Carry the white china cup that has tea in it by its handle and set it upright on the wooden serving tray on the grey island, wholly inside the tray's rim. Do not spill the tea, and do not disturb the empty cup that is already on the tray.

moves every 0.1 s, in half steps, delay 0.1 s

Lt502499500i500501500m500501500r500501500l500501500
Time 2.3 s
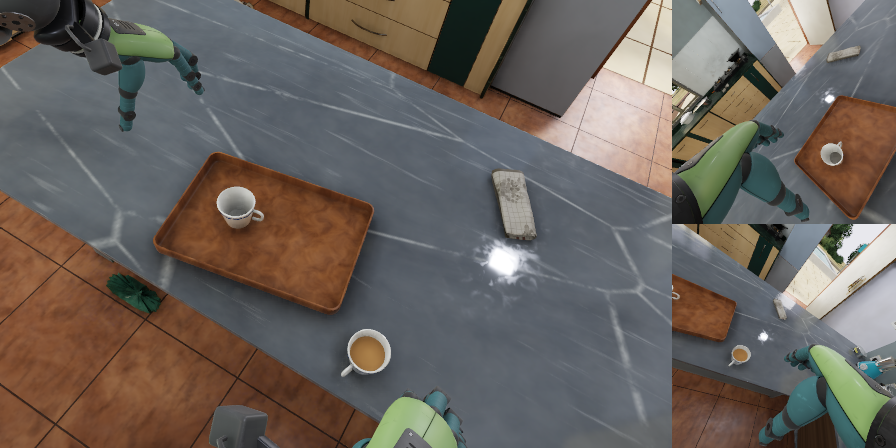C557 R524615261500600499566500575096t515488623i521606624m504606625r487607622l472604602e533610172 L451615368500600500434499425096t515512623i521394624m504394625r487393622l472396602e360609350

Lt500485501m500515500r500511501l500511506
Lt498475503i501515504m500516501r499519503l497515507
Lt498459501i501519504m500515500r497519502l496517506
Lt500466500i501519504r497519501l497517505
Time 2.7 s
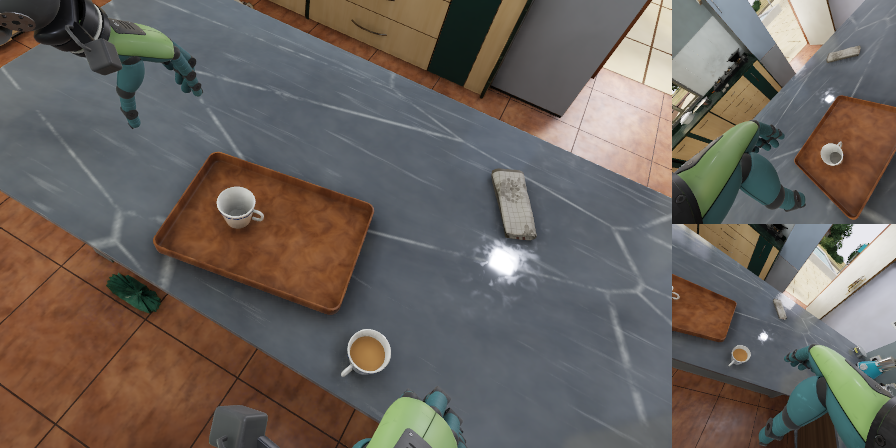C557 R524615261500600499566500575096t515488623i521606624m504606625r487607622l472604602e533610172 L451615368500600500434500425075t514495625i522402626m504407626r487407624l470408608e360609350

Li500519501r499519499l499517503
Li499515500r501518498l501517502
Lr502518496l503516500
Li499508499r502517495l505516499
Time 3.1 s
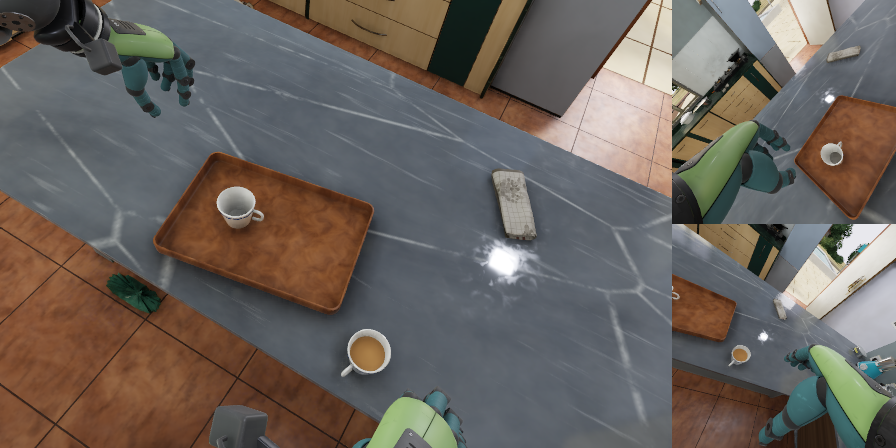C557 R524615261500600499566500575096t515488623i521606624m504606625r487607622l472604602e533610172 L451615368500600500434500425033t515466625i522425629m504412625r485429623l470432613e360609350

Li500506499r502516494l506515498
Li500505499r502516493l506514496
Li500504499r502515491l503507498
Li500504498r502514491l501503499
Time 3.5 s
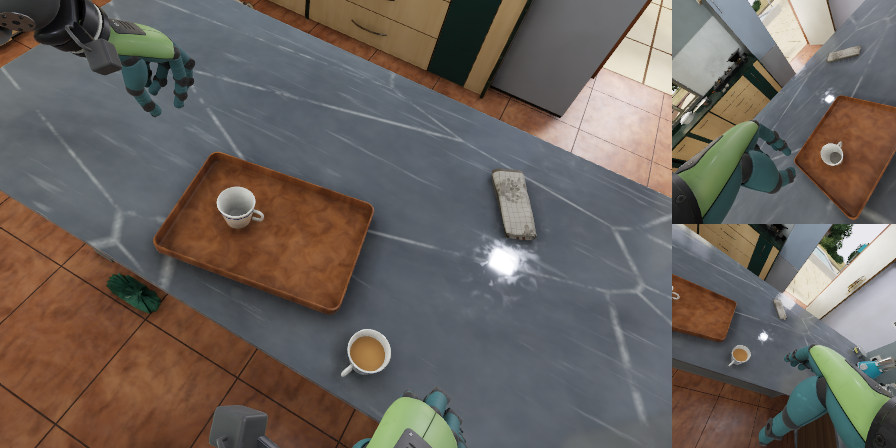C557 R524615261500600499566500575096t515488623i521606624m504606625r487607622l472604602e533610172 L451615368500600500434500425029t515465625i521432628m504412625r488450615l477451610e360609350

Lr502513490l502504498
L502502498i500502499r502512489l502504498
L506504495498498498500r502511488
L511508489495496494500r502510487l501503498
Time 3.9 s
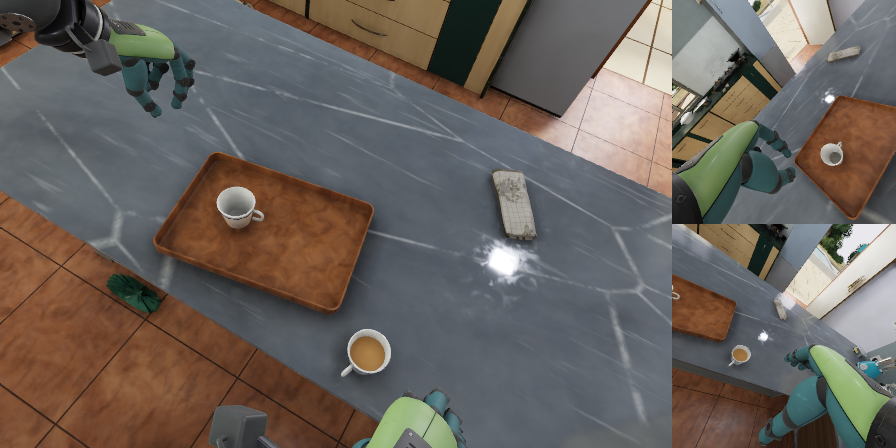C557 R524615261500600499566500575096t515488623i521606624m504606625r487607622l472604602e533610172 L451616368500600500434500425027t515465625i521436626m504412625r490466602l478455608e360609350

L516512482493494491500r501507489
L522518476489492489500r500504491l502502498
L528522471485490485500r500501493l502502497
L533526467482488484500r500500494l502503497
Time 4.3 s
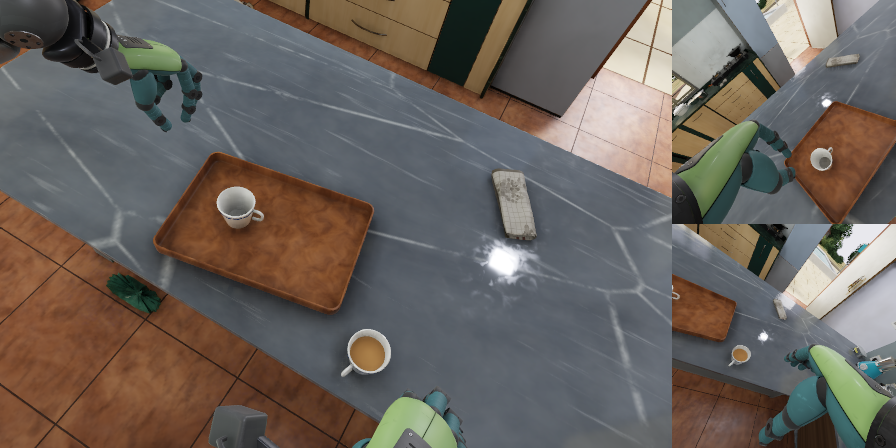C557 R524615261500600499566500575096t515488623i521606624m504606625r487607622l472604602e533610172 L456619363507599493438499422027t515465625i521436626m504412625r492474589l479458606e361611350

L537530463480488482500r500499495l502503497
L542534458478486482500r500499495l502504496
L546536456474484480500r500499495
L548540451470482481500r500499495l502503496
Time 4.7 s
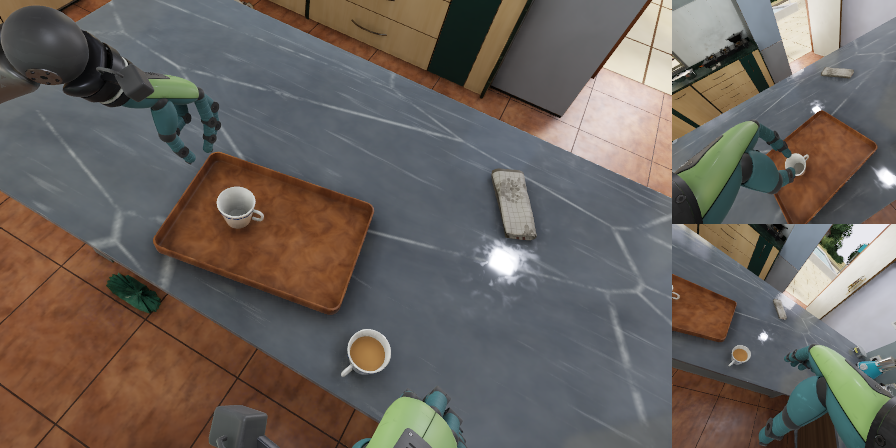C557 R524615261500600499566500575096t515488623i521606624m504606625r487607622l472604602e533610172 L465625354522595479446494416027t515466625i521436626m504412625r492474581l481462602e364618349

L550542451468482481500r500498495l502503496
L552542449464480481500r500498495l502503496
L552542449462480481500r500498495l501503496
L552546449458480484500r499498496l501502496
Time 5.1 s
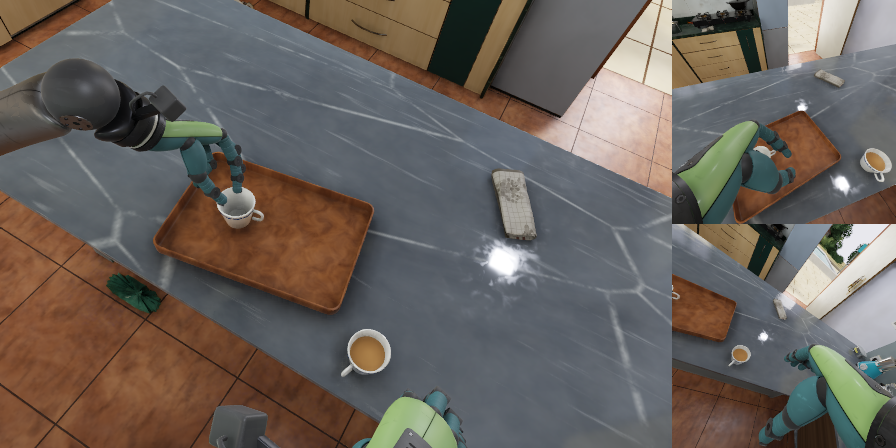C557 R524615261500600499566500575096t515488623i521606624m504606625r487607622l472604602e533610172 L476634343539583461456479412027t515466625i521436626m504412625r492472575l482466597e370629345

L552546449457480488500r499497496l501502496
L554546449455478492500r499497496l502502496
L552544451455478494500r500497496l502502495
L550544451453480496500l502502495
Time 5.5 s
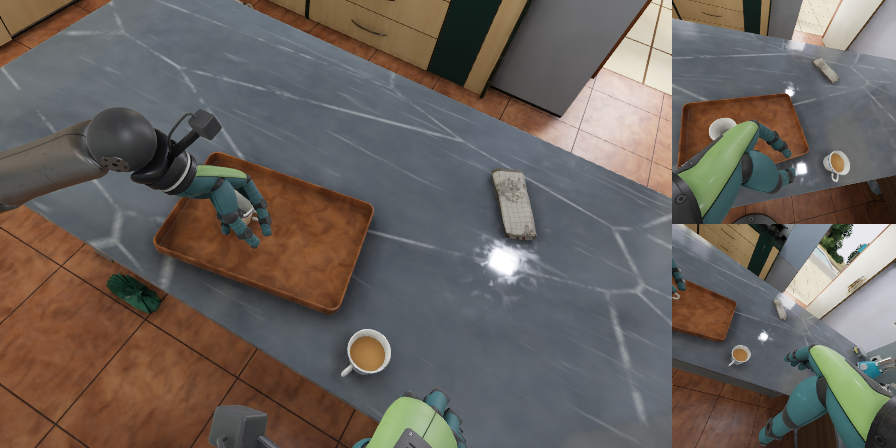C557 R524615261500600499566500575096t515488623i521606624m504606625r487607622l472604602e533610172 L488643331553564444468454417027t515466625i521436626m504412625r491468569l482468593e378641338

L546542454454480498500l501501496
L544540456454480502500l501501495
L542540458454480506500l501501495
L541538460457480510500l501501495
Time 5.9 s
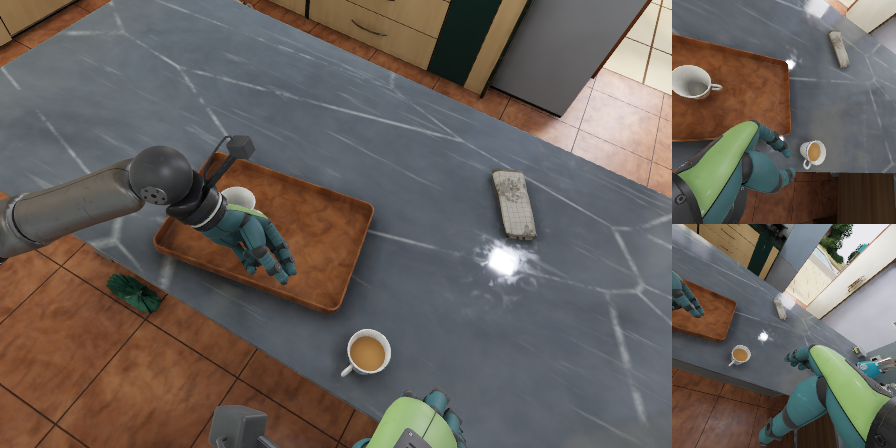C557 R524615261500600499566500575096t515488623i521606624m504606625r487607622l472604602e533610172 L499651320563542434479428434027t515466625i521436626m504412625r491467566l482470587e386651328

L537534463459480512500l502501495
L535532465459482514500l502501495
L531530469461484516500l502500495
L528526473465484517500l501500495
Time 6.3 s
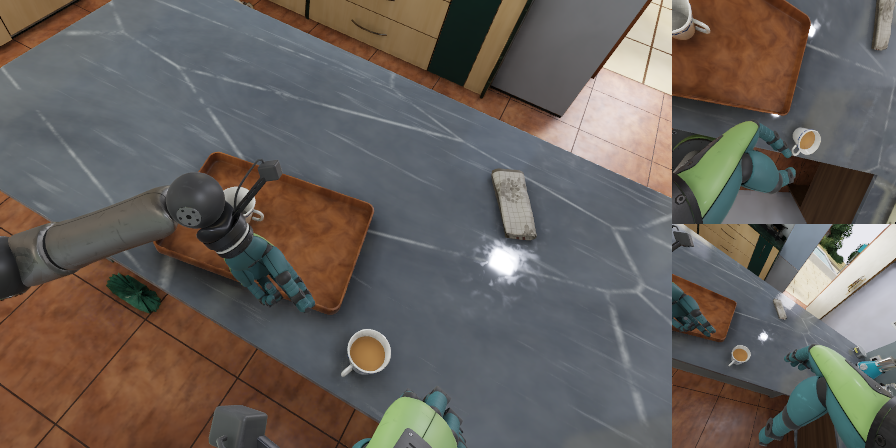C557 R524615261500600499566500575096t515488623i521606624m504606625r487607622l472604602e533610172 L507658312569527433495409458027t515466625i521436626m504412625r491467566l482471582e395657320

L526524474469486517500l501500495e531504483
L522522476473488516500l501500495
L520520480476488518500l501499495
L516516482478488518500l501499495
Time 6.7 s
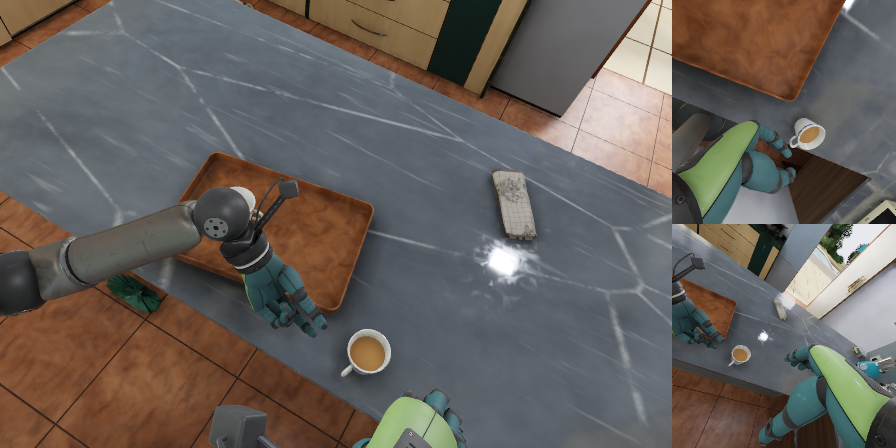C557 R524615261500600499566500575096t515488623i521606624m504606625r487607622l472604602e533610172 L513663307573521435510403480027t515466625i521436626m504412625r491467566l482471576e402659316

L515514485481490514500l501499495
L513512489487494511500l501499495
L511512491491496509500l501499495
L509510493493496507500l501498495
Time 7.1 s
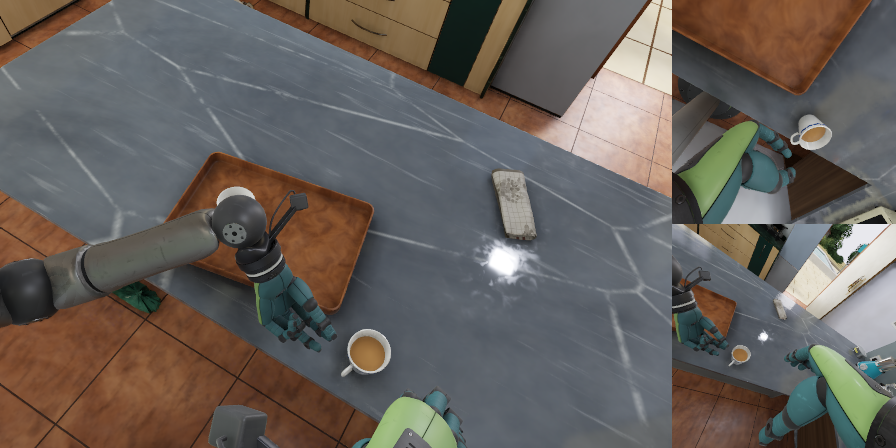C557 R524615261500600499566500575096t515488623i521606624m504606625r487607622l472604602e533610172 L516666304575521437521403493027t515466625i521436626m504412625r491467567l482470570e407659313

L505508493l501498496
L506506495l500498496
L504506498l500498496
L502504498l500498496
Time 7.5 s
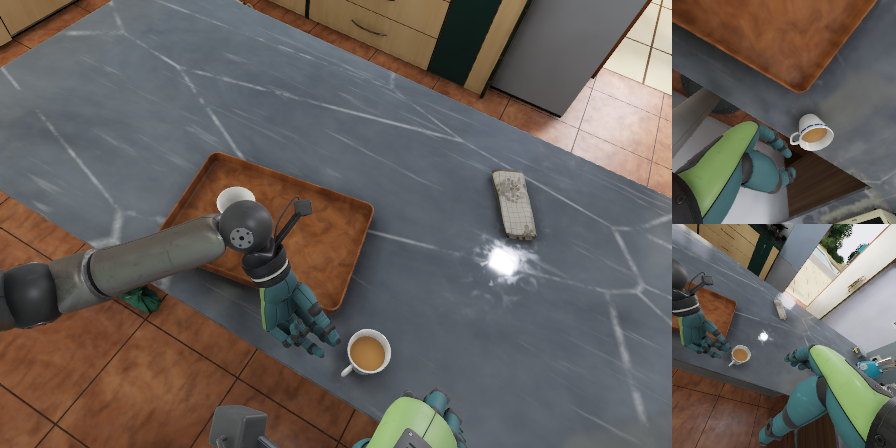C557 R524615261500600499566500575096t515488623i521606624m504606625r487607622l472604602e533610172 L517667303575521438523403496027t515466625i521436626m504412625r491467566l481468565e409659311

L502502498
hold
Ll501500500
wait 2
L502526502
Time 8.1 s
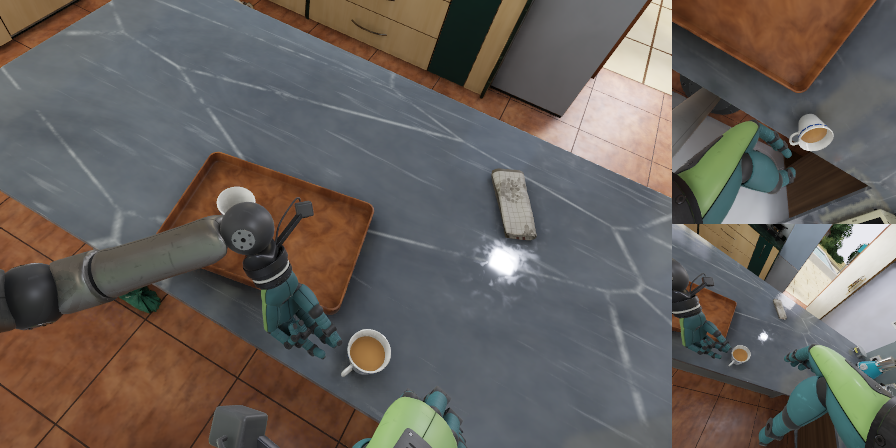C557 R524615261500600499566500575096t515488623i521606624m504606625r487607622l472604602e533610172 L518668302575521438523403496027t515466625i521436626m504412625r491467567l480466562e409659311

L506552501
L510560499
L514550497
L515540491e504498502
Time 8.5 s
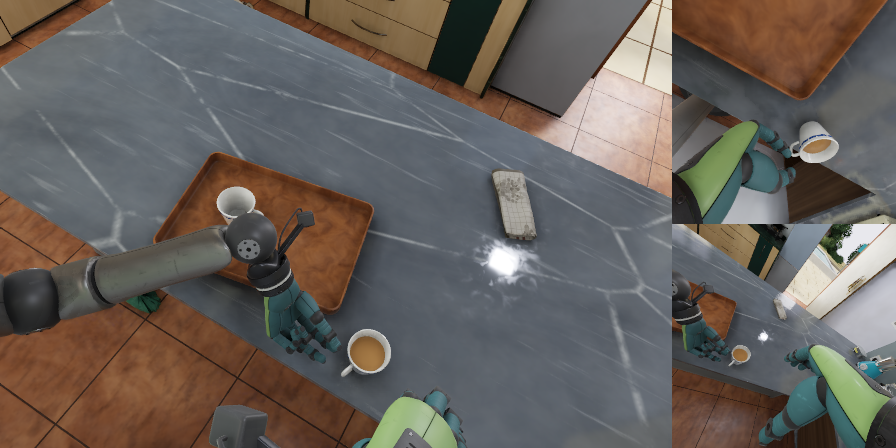C557 R524615261500600499566500575096t515488623i521606624m504606625r487607622l472604602e533610172 L519676303575521437523403496027t515466625i521436626m504412625r491467567l481466562e408660309

L515528489500500500500e503492514
L515516487e509492507
L516508482e514496497
L516502480e514496499
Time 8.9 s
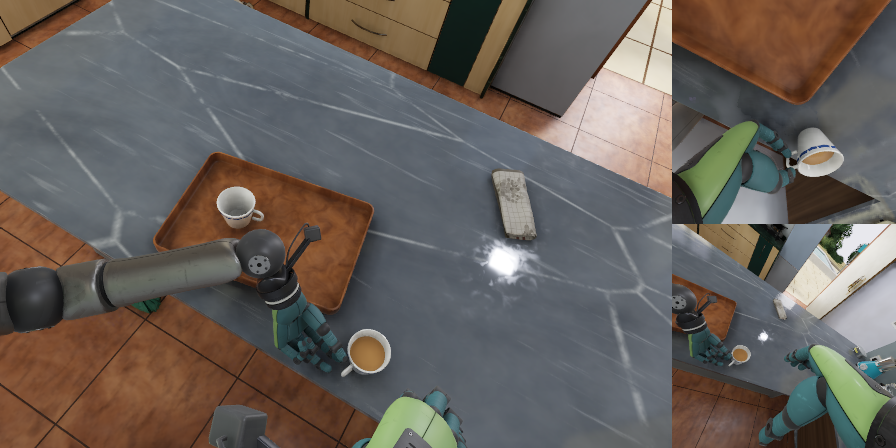C557 R524615261500600499566500575096t515488623i521606624m504606625r487607622l472604602e533610172 L522683300575520437523403496027t515466625i521436626m504412625r491467567l481466562e410660310

L514500483e510494503
L509498489e507492507
L505498493m500499499e503492510
L504498498
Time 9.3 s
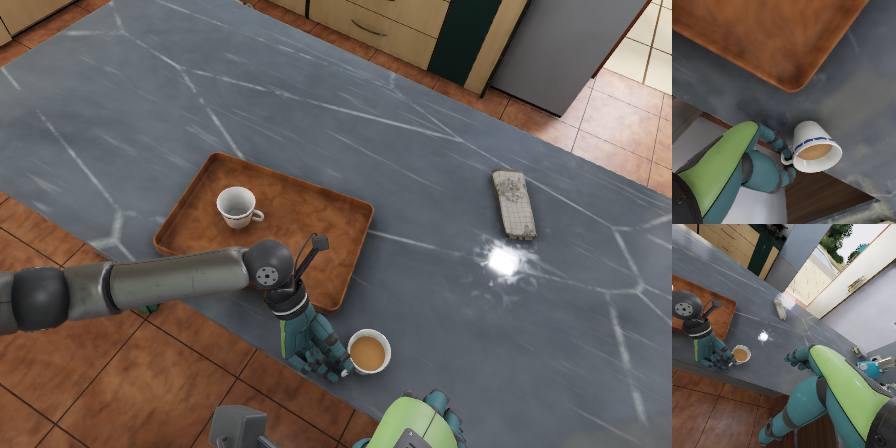C557 R524615261500600499566500575096t515488623i521606624m504606625r487607622l472604602e533610172 L525683297575521437524403496027t515466625i521436626m504412625r491467567l481466562e412658310

L502500498
Lm500500501
hold
hold
Lt503482494i500510497
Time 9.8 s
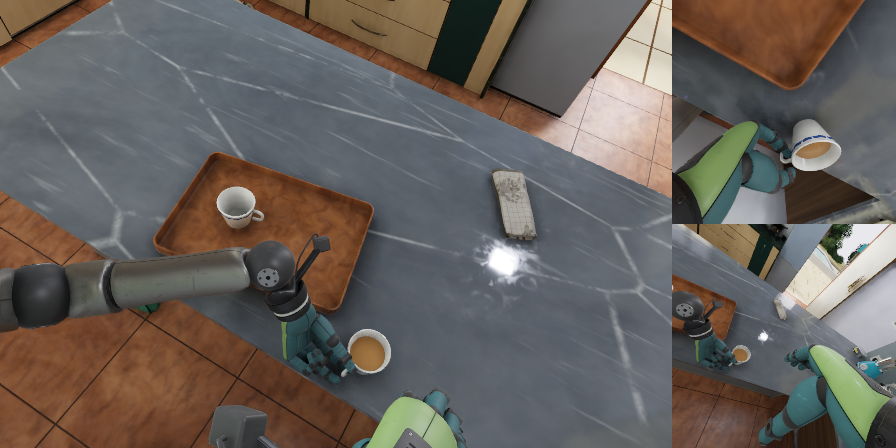C557 R524615261500600499566500575096t515488623i521606624m504606625r487607622l472604602e533610172 L526683296575521437523403496027t515466625i521436626m504411626r491467567l481466562e412658311

Li500512496
Li500511496
Lt502484494i500511496
Lt502479491
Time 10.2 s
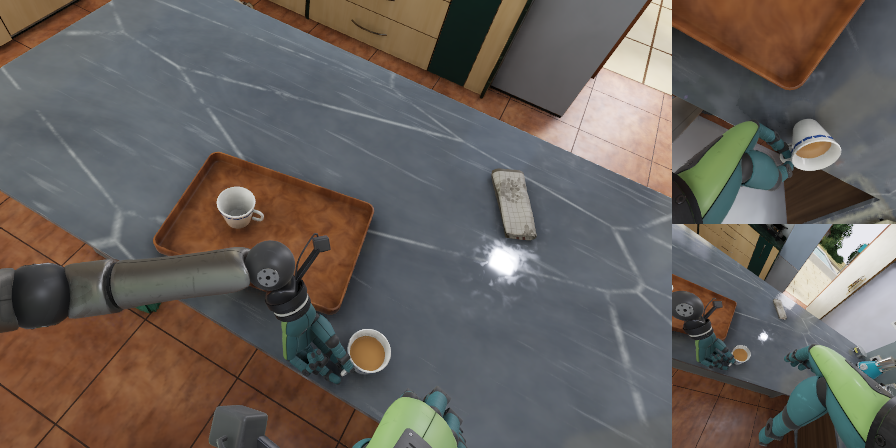C557 R524615261500600499566500575096t515488623i521606624m504606625r487607622l472604602e533610172 L526683296575520437523403496015t517456622i522441625m504412626r491467567l481466562e412658311

hold
Lt502482491i498513495
Lt503485493
Lt504486493
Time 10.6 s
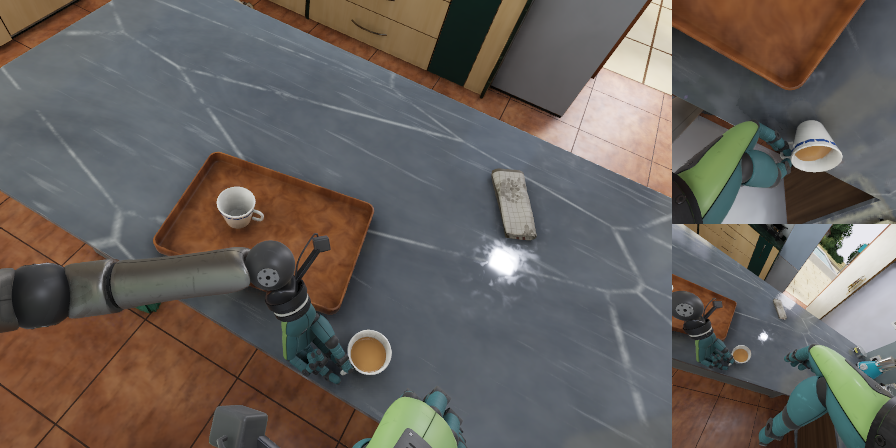C557 R524615261500600499566500575096t515488623i521606624m504606625r487607622l472604602e533610172 L526683296575521437523403496012t516452621i523438625m504412626r491467567l481466562e412658311

hold
hold
Lm500509500
Lt504486493
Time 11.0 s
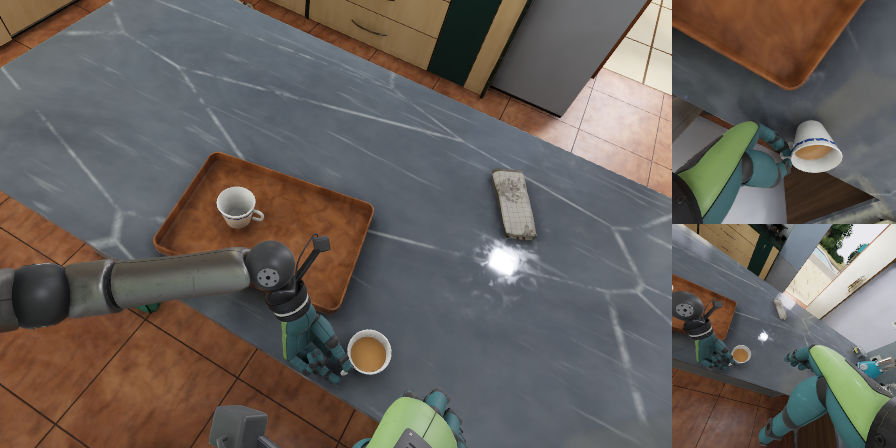C557 R524615261500600499566500575096t515488623i521606624m504606625r487607622l472604602e533610172 L526683296575521437523403496012t517452621i522438625m504412626r491467567l481466562e412658311

hold
Lt505486493
hold
hold
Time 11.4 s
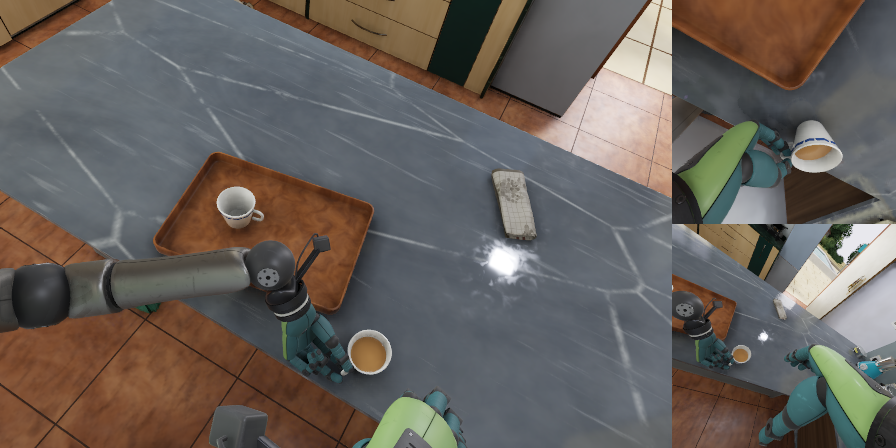C557 R524615261500600499566500575096t515488623i521606624m504606625r487607622l472604602e533610172 L526683296575520437523403496008t517452622i522438625m504420626r491467567l481466562e412658311

hold
hold
hold
hold
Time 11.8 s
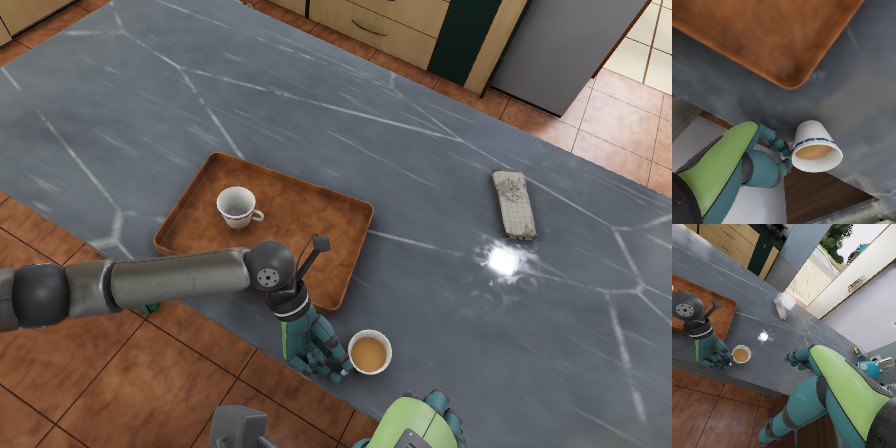C557 R524615261500600499566500575096t515488623i521606624m504606625r487607622l472604602e533610172 L526683296575520437523403496008t517452622i522438625m504420626r491467567l481466562e412658311

hold
L500498500
L500496500
L500492500
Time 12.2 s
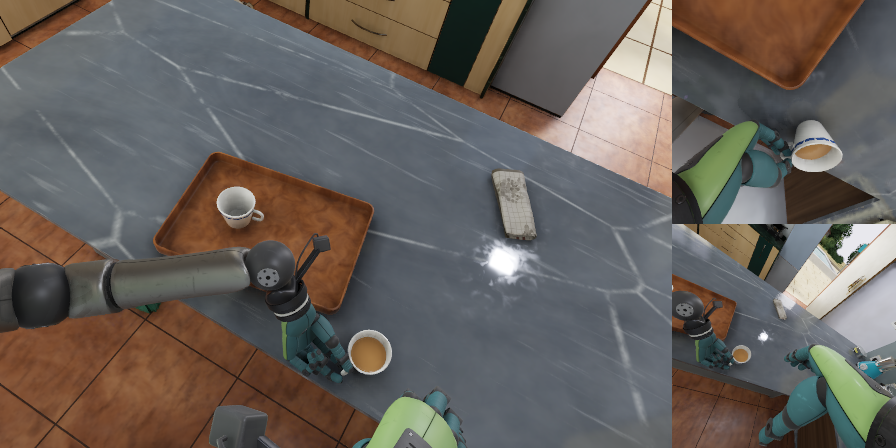C557 R524615261500600499566500575096t515488623i521606624m504606625r487607622l472604602e533610172 L526683296575521437523403496008t517452622i522438625m504420626r491467567l481466562e412658311

L500486500502500498500
L500484500t503486493
L500484500t501486493i498514495m501501499
L502486500t499486493
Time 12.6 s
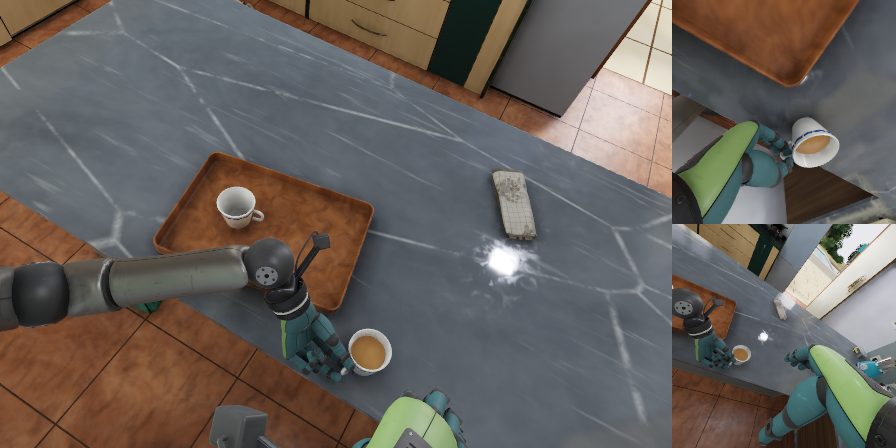C557 R524615261500600499566500575096t515488623i521606624m504606625r487607622l472604602e533610172 L526680296575521437523403495008t519452621i523437626m503421626r491467567l481466562e412658311

L500490500t498486493m502500499
hold
L500498500m503501500
hold
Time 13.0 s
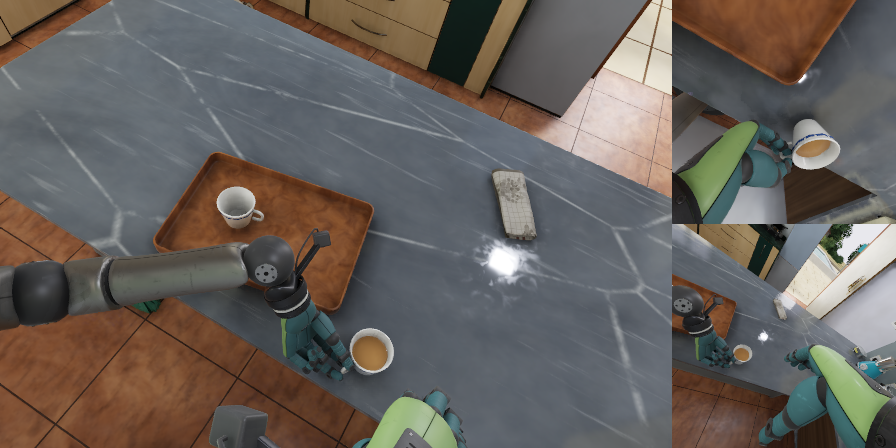C557 R524615261500600499566500575096t515488623i521606624m504606625r487607622l472604602e533610172 L526679296575520437523403496008t517451621i522437626m504420625r491467567l481466562e412657312

hold
hold
L500498500
hold
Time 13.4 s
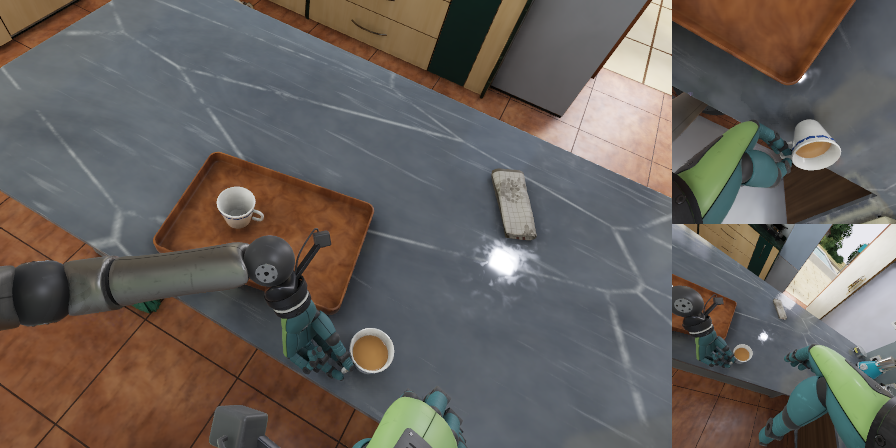C557 R524615261500600499566500575096t515488623i521606624m504606625r487607622l472604602e533610172 L526679296575520437523403496008t517451621i522437626m505420625r491467567l481466562e412657312

hold
hold
hold
hold
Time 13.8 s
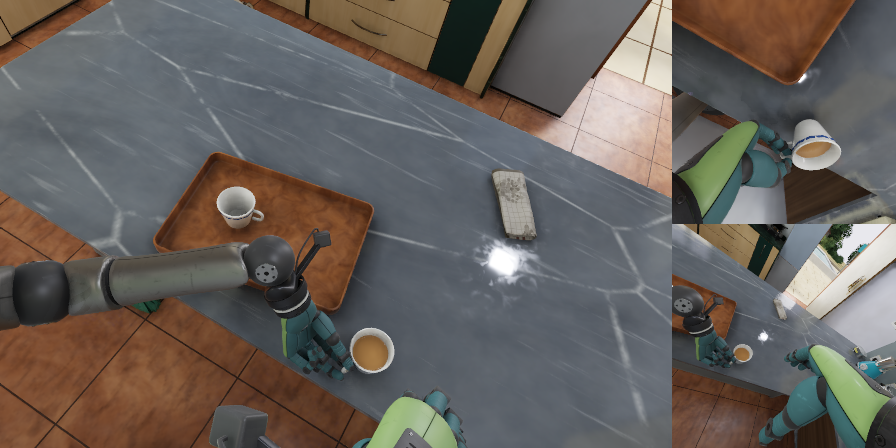C557 R524615261500600499566500575096t515488623i521606624m504606625r487607622l472604602e533610172 L526679296575520437523403496008t517451621i522437626m505420625r491467567l481466562e412657312

hold
hold
hold
hold
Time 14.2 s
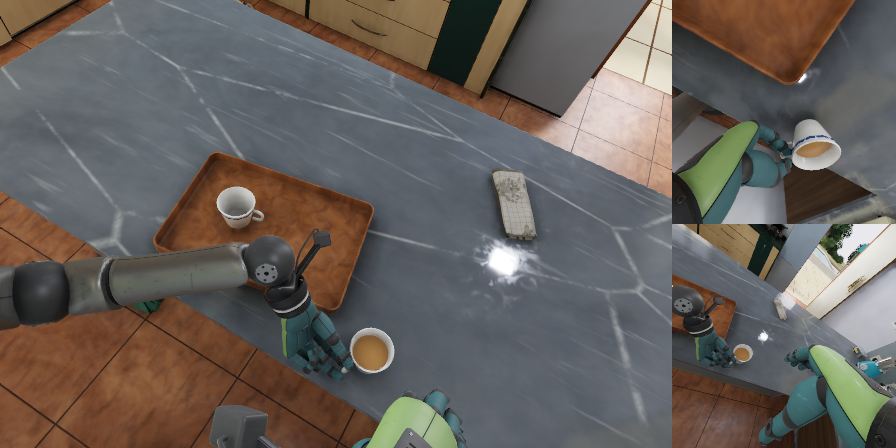C557 R524615261500600499566500575096t515488623i521606624m504606625r487607622l472604602e533610172 L526679296575520437523403496008t517451621i522437626m505420625r491467567l481466562e412657312

hold
hold
L498496502
L498490504
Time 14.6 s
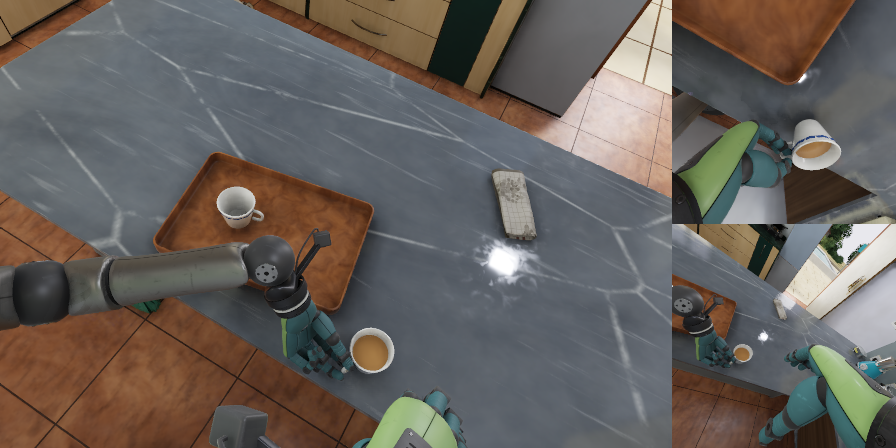C557 R524615261500600499566500575096t515488623i521606624m504606625r487607622l472604602e533610172 L526679296575520437523403496008t517451621i522437626m505420625r491467567l481466562e412657312

L497482508
L493474515502498500500
L488468527500492500500
L483466538500486502500
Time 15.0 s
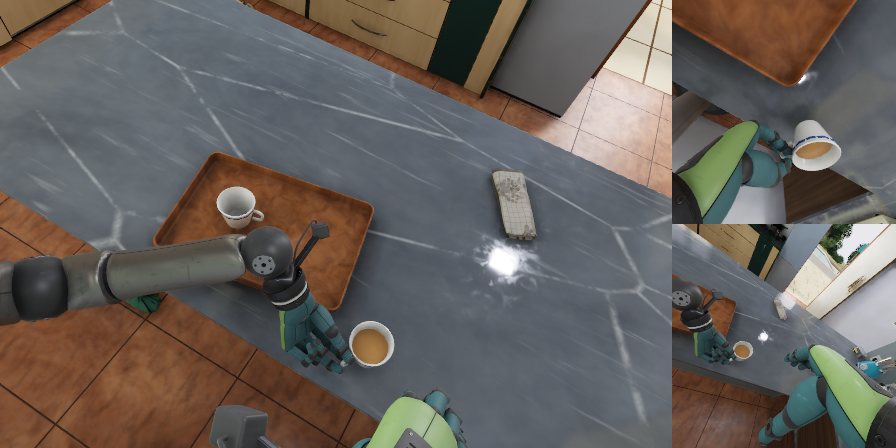C557 R524615261500600499566500575096t515488623i521606624m504606625r487607622l472604602e533610172 L525674299576521439523403495008t517451621i522437626m505419625r491467567l481466562e412657313

L477466552500478504500
L472470563500472502500
L466480573500466500500
L463488582500464500500
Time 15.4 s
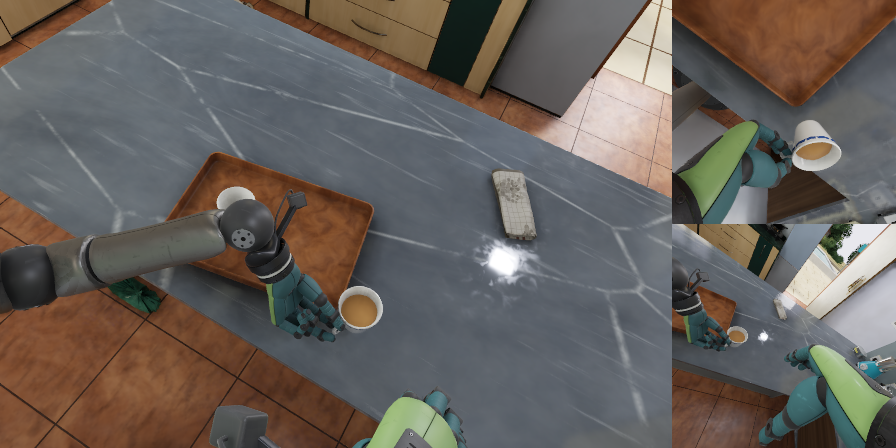C557 R524615261500600499566500575096t515488623i521606624m504606625r487607622l472604602e533610172 L520668311585523453526403500008t517451621i522437626m505419625r491467567l481466562e407656317

L461496584500462500500e451502516
L465504583500464498500
L467512581500466498500
L470520571500470500500
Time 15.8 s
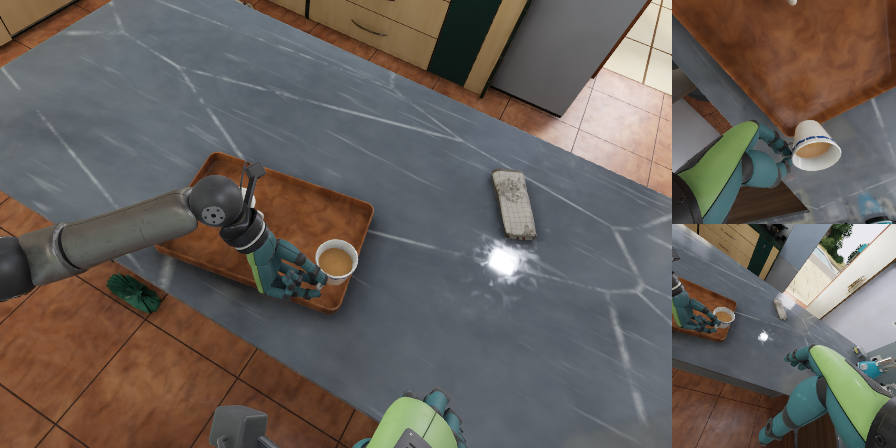C557 R524615261500600499566500575096t515488623i521606624m504606625r487607622l472604602e533610172 L512668330595522478525403508008t517451621i522437626m505419625r491467567l481466562e397657320

L475528558500478500500
L482534546502486500500
L489532529502492500500
L493528515
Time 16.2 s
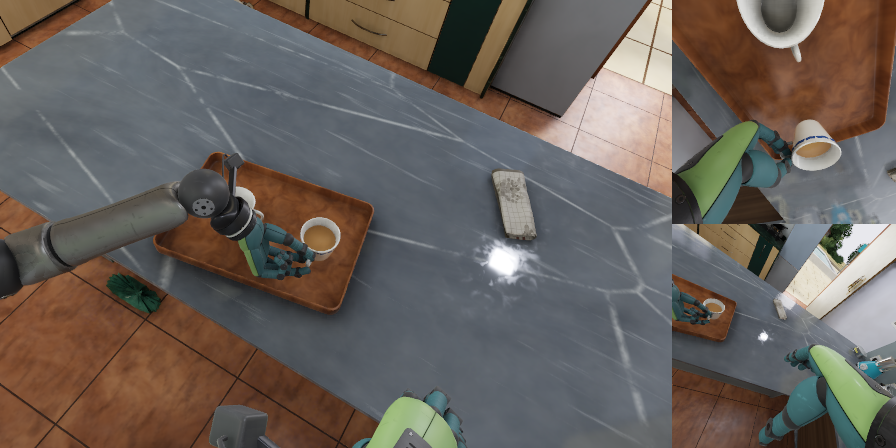C557 R524615261500600499566500575096t515488623i521606624m504606625r487607622l472604602e533610172 L508675343597523492523403511008t517451621i522437626m505419625r491467567l481466562e391658319

L497520506
L498512502
hold
hold
